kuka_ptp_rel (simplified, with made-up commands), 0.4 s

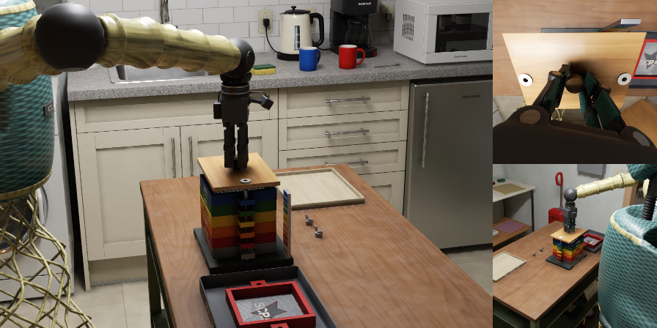R joints 113 40 66 111 103 76 -117, 685 -122 235, 0 0 -100, 4 -100 0, 29. Torso joints 680. Base. Camera 900 -1758 771, -11 94 -32, 99 11 -2

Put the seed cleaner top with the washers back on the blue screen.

PTP_REL {A1 -0.52, A2 -0.13, A3 -0.39, A4 0.12, A5 -0.63, A6 -0.65, A7 0.27}
GRIP(0.1)
